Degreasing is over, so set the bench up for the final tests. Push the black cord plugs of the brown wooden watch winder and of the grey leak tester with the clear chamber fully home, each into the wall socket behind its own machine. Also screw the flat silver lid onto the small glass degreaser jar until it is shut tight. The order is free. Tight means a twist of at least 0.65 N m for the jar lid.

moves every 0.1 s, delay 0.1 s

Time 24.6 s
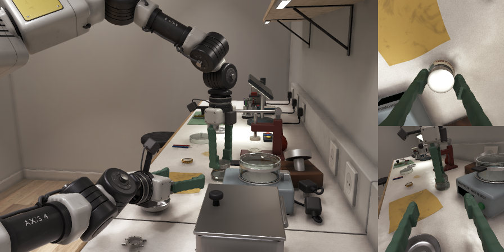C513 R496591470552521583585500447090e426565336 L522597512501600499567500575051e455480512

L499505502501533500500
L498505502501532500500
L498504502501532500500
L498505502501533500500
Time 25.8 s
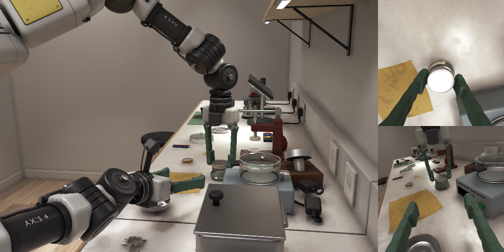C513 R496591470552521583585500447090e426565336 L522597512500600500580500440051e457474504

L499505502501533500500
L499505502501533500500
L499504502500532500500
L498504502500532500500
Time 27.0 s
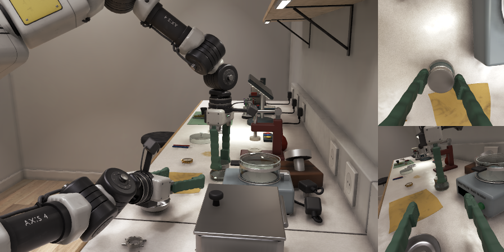C513 R496591470552521583585500447090e426565336 L522598512500600500448500414051e457474504

L500504502500524500500
L500504502500511500500
hold
hold
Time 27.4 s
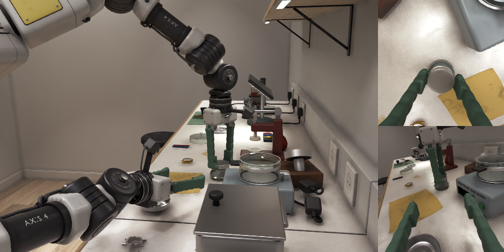C513 R496591470552521583585500447090e426565336 L522598512500600500427500432051e457474504

L499500501e497502508
L498495500e494499511
L497486498500499500500e493493508
L495479494500497500500e491489508
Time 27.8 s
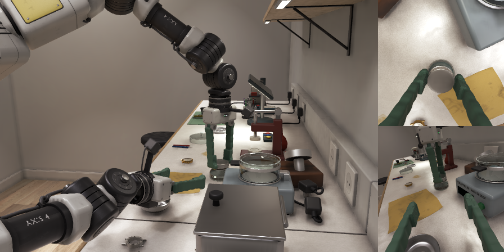C513 R496591471551521583585500447090e426565336 L522596512501600500427500432051e456474506

L492479491500492500500e490489510
L491484488500486500500e492494511
L491490485500481501500e493501513
L490495483500477501500e495507514
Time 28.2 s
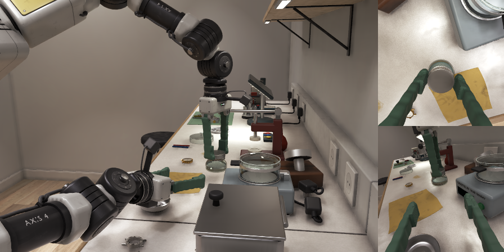C513 R496591470552521583585500447090e426565336 L518588507501600500439501421051e452470511

L489497482500475501500e494504512
L489496482499474500500e496502508
L488496481499474500500e496500506
L488496481500475500500e497501505
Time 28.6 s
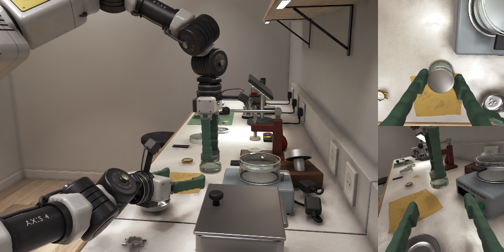C513 R496591470551521583585500447090e426565336 L513587499501600500473500404051e450472516

L489497481500475501500e497501505
L489497482499475501500
L489497482499474500500
L488497481500475500500
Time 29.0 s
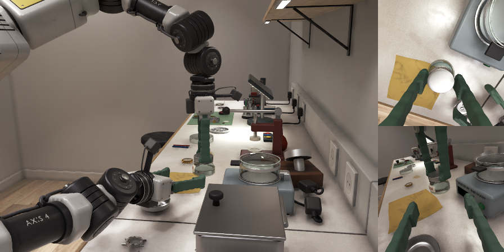C513 R496591470552521583585500447090e426565336 L508585491501600500512500401051e448472518

L488497481500478501500
R500500500 L488497480500481501500
R501501502 L487498478500487500500
R502502505 L485499477500493500500
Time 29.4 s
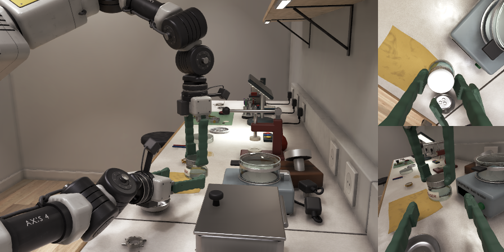C513 R496591471552521583585500447090e426565336 L503584482500600500543500410051e448472518

R504504507 L485499477
R505505508 L487499480
R505505507 L491500485
R503503505 L494500490
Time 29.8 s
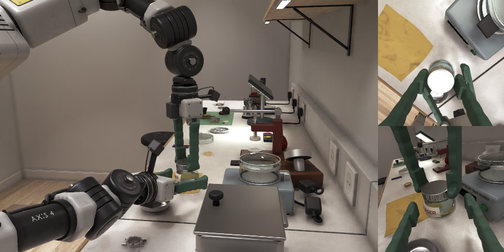C513 R498593474551521583585500447090e426565340 L497584473501600501546500411051e449471516

R502501503
L499499499499499500500
hold
L500500500500500500500
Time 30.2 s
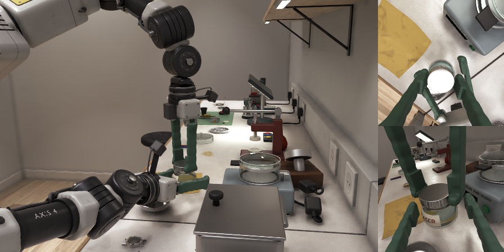C513 R499594475551521583585500447090e426564342 L496584471500600500547500412051e449471516

R499500499500500500460
R500500499500500500460
R500500500500500500460
R500500501500500500460
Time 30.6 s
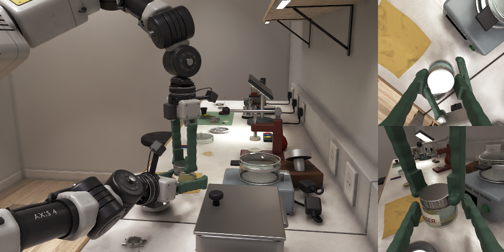C513 R499594475552521583585500447074e426564342 L496584471500600500547500412051e449471516

R500500500500500500460
R500500499500500500490
R500500499500500500490
R501500500500500500490
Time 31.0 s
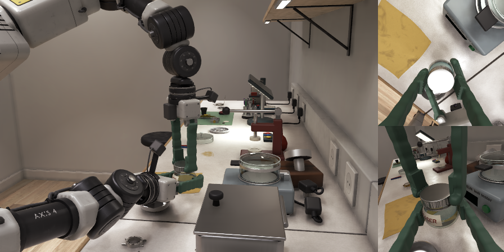C513 R498594475551521583585500447057e426564342 L496584471501600500547500412051e449471516

L500499500500502500500
L499500500500511500500
L499500500501521500500e500498499
R500500499 L499499500501526500500
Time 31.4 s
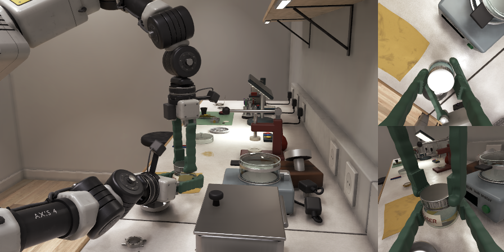C513 R499594475551521583585500447057e426564342 L496584471501600500536499407051e449470516

L499499500500526501500
L499500501500527501500
R500500500500499500500 L499499501501527500500
L499499501501521500500
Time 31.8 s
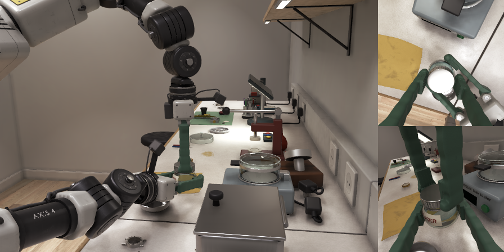C513 R499594475553521582584500445057e425565342 L496584471501600500500500400051e449469515

L499500500500515500500
R500500500500500500500 L500499500500499500500
hold
hold
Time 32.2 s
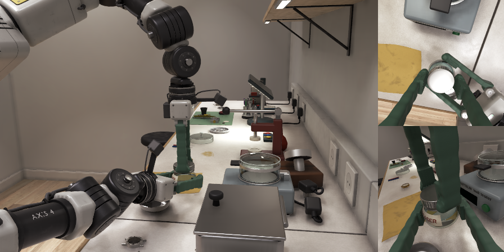C513 R498593475553521582584500445057e425565343 L496584471501600500490500400051e449468514

hold
hold
L500500500500501500500
L500500500500503500500
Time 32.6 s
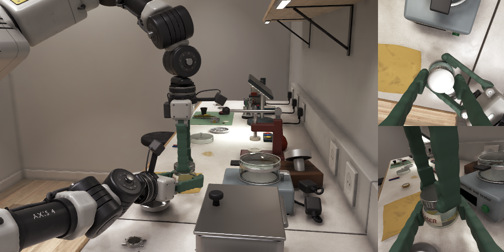C513 R499593475553521582584500446057e425565342 L496584471501600500490500400051e449468514

L500499500500504500500
L500499500500505500500
L499499500500505500500
hold
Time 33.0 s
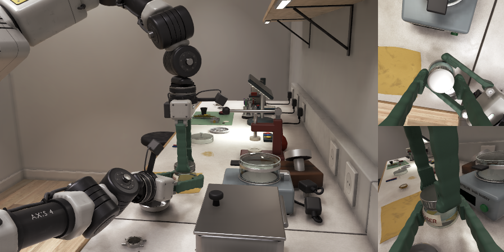C513 R499593475556521580582500443057e425565343 L497584471501600500486500401051e449467514

hold
hold
hold
R499500500500497500528
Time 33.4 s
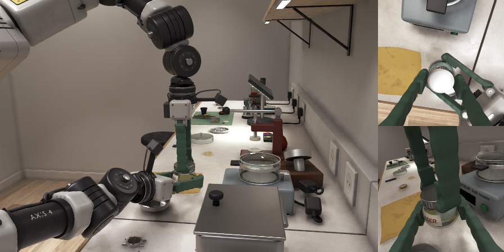C513 R499593475557521580582500442057e424566343 L496584471501600500485500401051e449467514

hold
hold
hold
hold
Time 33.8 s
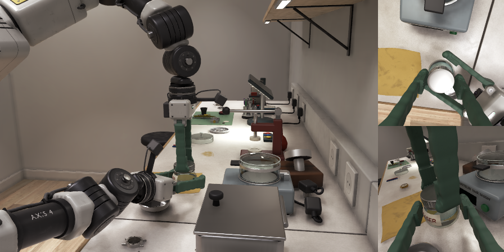C513 R499593475555521581583500444077e425566343 L496584471501600500483500401051e449467514

hold
L502500502
L504500506
R499499498 L508500513
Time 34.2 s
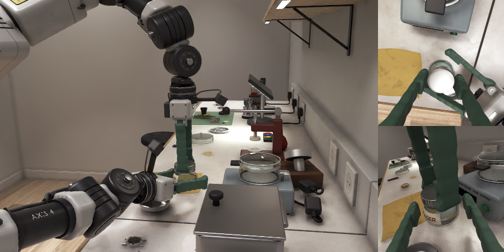C513 R499593475554521581583500444085e425565343 L497584472501600500483500401051e449467514

R496497493 L513499520
R491493486 L515500527500502500500
R486489478 L516500533501504500500
R483483469499500501500 L515501540501507499500
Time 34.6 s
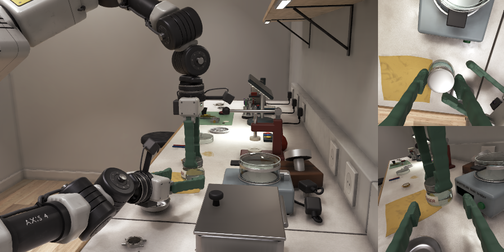C513 R497592472555521581583500444085e425566338 L502584480500600499482499402051e448468516

R483476460498500502500 L513501545500511499500e493505514
R485468454497501502500 L511502549500514500500e493505513
R487463449496501503500 L511503552501516500500e495504509
R489460445495501504500 L511503553501517500500e497505507
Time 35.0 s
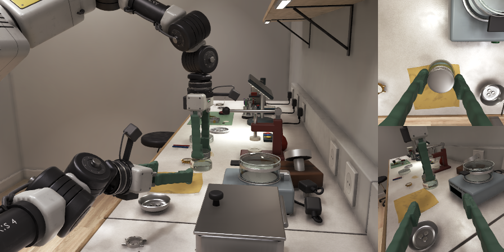C513 R489580452555526579582500443085e427565317 L508585502500600499463499407051e445470521

R490457443494501504500 L511502552501516500500
R490457443494501504500 L510503552501516500500
R490456443494501505500 L510503552501517499500
R490457443494501505500 L511505549501515499500
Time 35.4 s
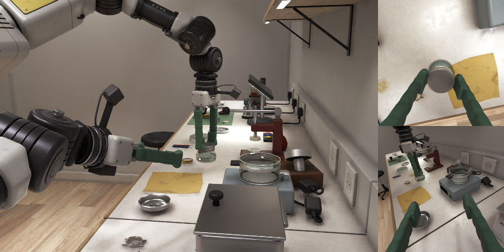C513 R484561427555535576581500441085e430553295 L513587526500600499441499419051e445473523

R490457443494501505500e505441459 L510508545501513500500
R490457442493501505500 L509511537501510500500
R491457442493501505500 L508515528501505499500
R490459445493501505500 L505517519501502499500
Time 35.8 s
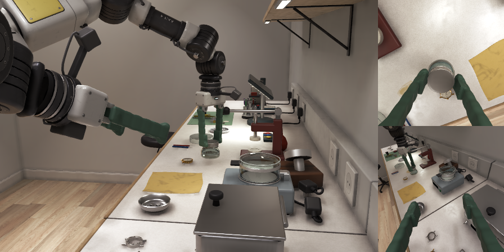C513 R480542401554545571580500440085e432530276 L517591544499600500428500431051e449479522

R491462449494501505500 L502515511
R493469459495501504500 L501511505
R495478471497501503500 L501507501
R497488484498501503500 L500504500
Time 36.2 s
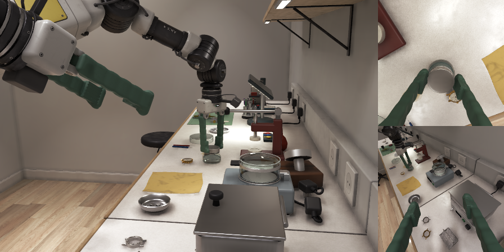C513 R476527381553552567579499438085e425510262 L518597548500600500427500432051e451485521

R499495494
hold
hold
L501500500500500500517
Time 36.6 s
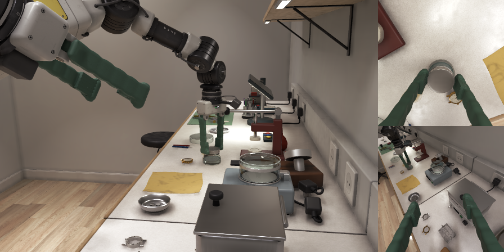C513 R476524379552554566578500438085e424506260 L518598548500600500427500431051e451486522

hold
hold
hold
L499499500
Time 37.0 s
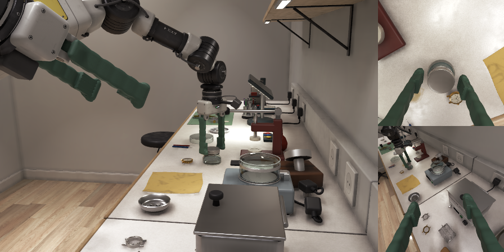C513 R476524379552554566578500438085e424506260 L518598549500600500427500431068e451486521

L499495499
L498488498499500500500
L497478496498499499500
L495469493496497496518e480478516
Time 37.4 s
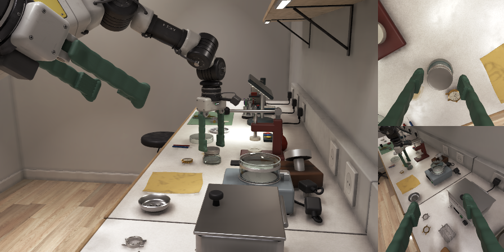C513 R476525379552554566578500438085e424506260 L517594548500600500427500431068e450484522

L494461487492493491500e463479534
L492457483489489488500e447488548
L492459483487488487500e444499548
L493466484487489487500e447509542
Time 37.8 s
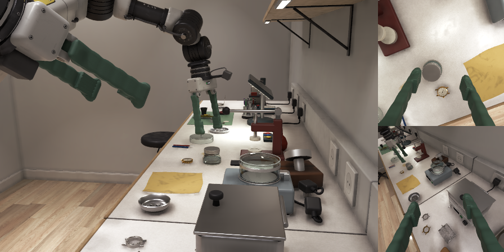C513 R476524379552554566578501438085e424506260 L515577542516598488437501423084e434476536

L495469484487490488500e450520537
R501501499 L495470484487489488500e453535534
L495469484488489488500e457544529
L494469485488490487500e461550522
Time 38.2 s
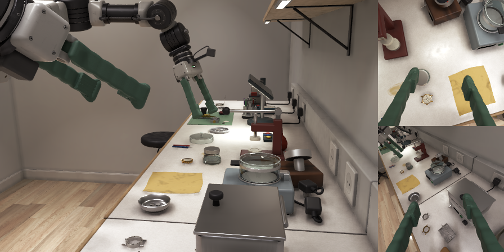C513 R476525378552554566578501438085e424507260 L512562535539589475451497413086e411485553

L494469485488490487500
L495466481486489486500e474564510
R501501500 L494465481485488486500e477560503
L492462483485486485500e476557499
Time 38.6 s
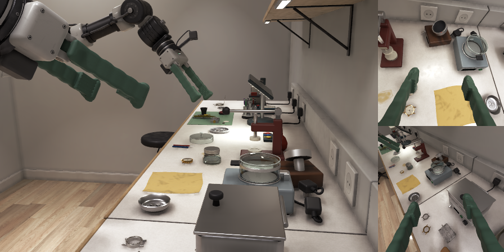C513 R476525379552554566578500438085e424507260 L510548527560573468464490407086e396510560

L492458483484486483500e475549496
L491455481483486482500
L492461483485487484500
L495472487490491489500
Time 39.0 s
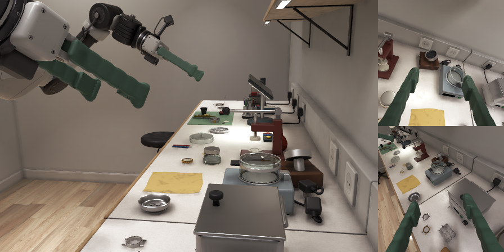C513 R476524379552554566578500438085e424507260 L506529520583547470481474405086e386533559

L498485493494496494500
L500495497
hold
hold
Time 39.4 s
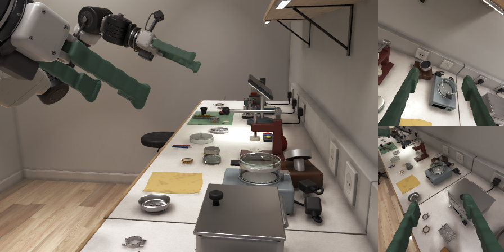C513 R476525379552554566578500438085e424507260 L505523517588538472484468406086e384541556

L500501500500500500500
hold
hold
R500504500 L500505500
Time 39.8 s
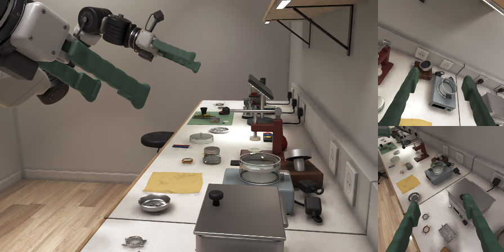C513 R476525379552554566578500438085e424507260 L505524517588538472484468406086e384541556

R500510500e503514501 L501511500e501510499
R501516500e506523503 L501516500e503517499
R501521500e507528503 L500520500500500501500e503521499
R501522500500500500500e506529503 L500522500e502523498
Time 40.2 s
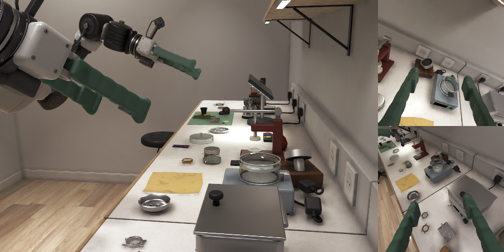C513 R476530379552555566578501438085e425512260 L505530517588538472484468406086e384545556

R500522500e506527503 L500522500e501523498
R499521500e505525502 L500521500e500522499
R500519501e505523502 L500520500e500521499
R500518500e505521502 L500518500e501520499
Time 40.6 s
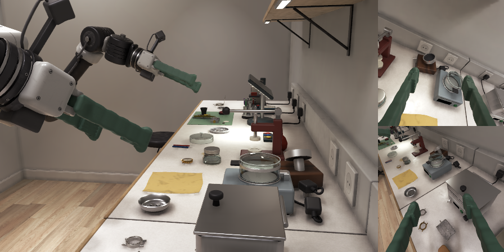C513 R476540379552555566578501438085e427525261 L505540517588539472484468406086e384555555

R500518500e504521501 L500518500e501520499
R500518500e504521501 L500518500e501520499
R500517500e504520502 L500517500e501519500
R500519500e504521502 L500518500e500520499
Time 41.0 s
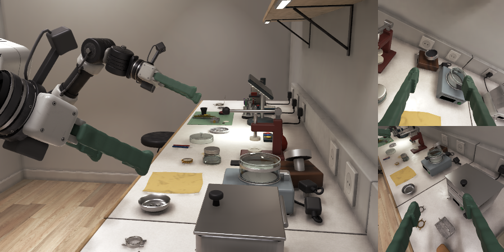C513 R476548379552555566578501438085e429534262 L505548517588538472484468406086e385564555

R500519500e504521501 L500518500e500519499
R500519500e504521501 L501519500e500520499
R500518500e504521501 L500519499e501520499
R500518500e504520502 L500518499e500520499
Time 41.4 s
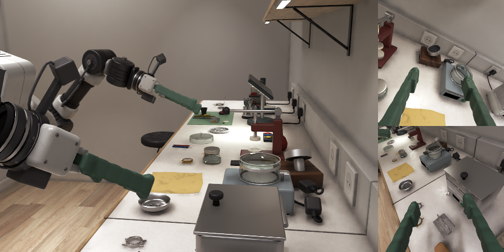C513 R476557379552555566578501438085e431544263 L505556517588538472484468406086e385573554

R500519500e504520502 L500518500e500520499
R500518500e505520501 L500518500e500520499
R500518500e505520502 L500518500e500520499
R500517500e505519502 L500518500e500520499
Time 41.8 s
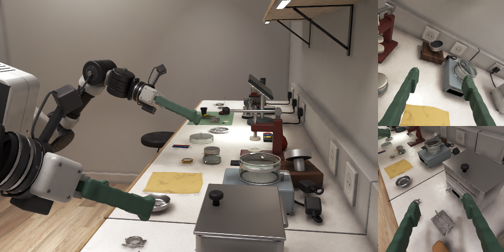C513 R476565379552555566578501438085e433553263 L505564517588538472484468406086e385582554

R500517500e505520502 L500518500e500520499
R500517500e506519502 L500517500500500499500e501520499
R500514500e507516502 L500513501e503518501
R500508501500500499500e506511503 L500507501e503511501
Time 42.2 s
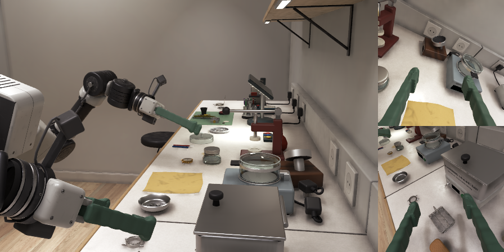C513 R476573378552555566578501438085e435562264 L505572517588538472484468406086e385590553

Re503504503
R499500500
L499501499
hold
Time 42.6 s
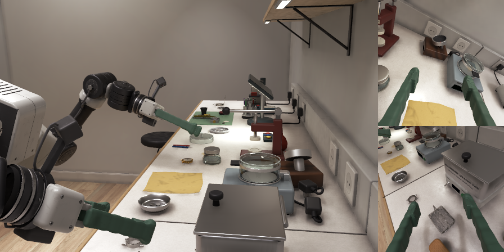C513 R476573379552554566578500438085e437565265 L505573517589537472484469406086e386593553

hold
L507504501498499499500
L515508502496497499500
L527513503494494498500
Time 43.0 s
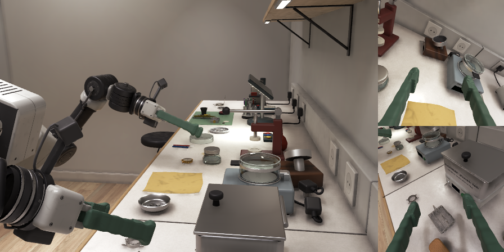C513 R476574379552554566578500438085e437565265 L507574517589536473485467407086e386594553

L538517503493491497500
L546520503491489497500
L550519504491489497500
L550515505492488499500e527497498
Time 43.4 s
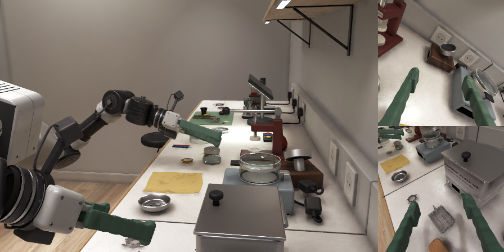C513 R476574379552554566578500438085e437565265 L525581519593531481496456410086e390596552

L547512506492488500500
L540507506494490501500
R500500500 L532504506496491502500
L528501506497492503500
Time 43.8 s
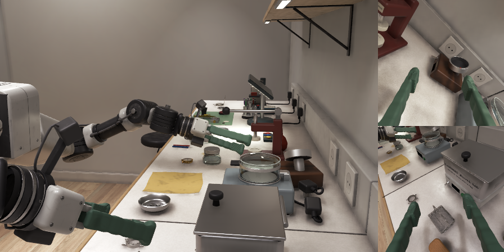C513 R476574379552554566578500438085e437565265 L544586521595530493511447416086e403591552

L525501506497492503500e524478501
L522499506498493503500
L518498506498494504500
L517498505498494504500e528508486
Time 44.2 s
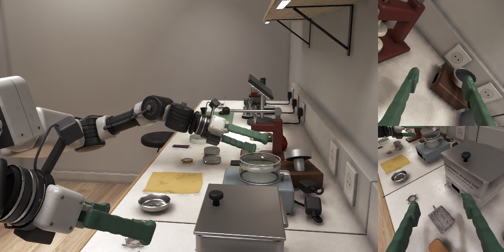C513 R476574379552554566578500438085e437565265 L554586524594535502522445419086e414583552

L518498504499494504500e531514481
L519498503499493505500e536514476
L520497503499492506500e541509472
L521495502499492507500e543504469
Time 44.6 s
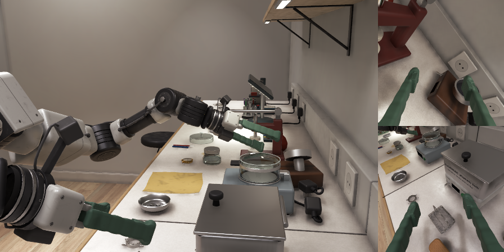C513 R476574379552554566578500438085e437565265 L563585526590542510534445424086e428588544

L522495500499491508500e546499464
L522496495498489510500e550491460
L522496492499487511500e550481458
L521495488499486512500
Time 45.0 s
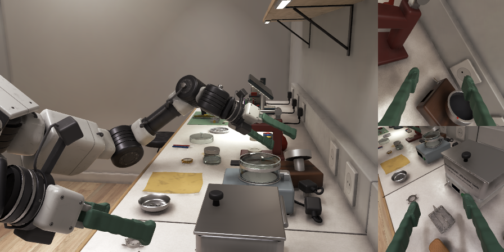C513 R476574379552554566578500438085e437565265 L572583525582554521552449431086e448587529

L516496483498485513500
L512497478498484514500
L506498473499483515500
L499499468498483516500
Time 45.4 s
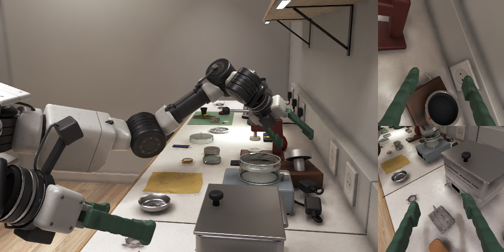C513 R476574379552554566578500438085e437565265 L579581517563569536575460447086e468573508

L493499467498484515500
L488499469498485514500
L488500476499489511500
L491500484499493507500
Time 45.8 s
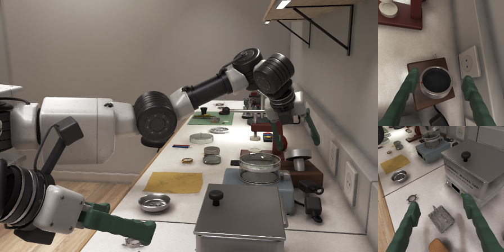C513 R476574379552554566578500438085e437565265 L576580503536582545592477467086e477554486

L495500492499496503500
hold
L500501500500500500500
hold
